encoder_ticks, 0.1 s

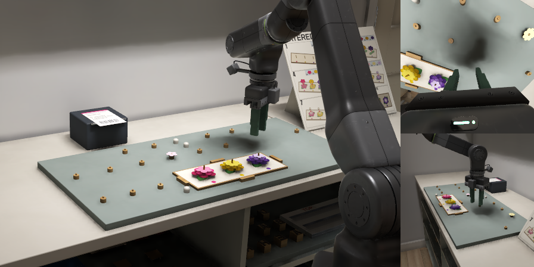R joints 52 48 65 0 68 -41, 373 -515 74, -1 0 -100, -20 -98 0, 40. Torso joints 377. Base. Camera 119 992 597, 25 -91 -34, -96 -28 5
2644,2592,2784,2046,2819,1584,40,377,0,0,2048

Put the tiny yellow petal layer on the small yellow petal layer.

2667,2660,2654,2047,2877,1572,40,377,0,0,2048
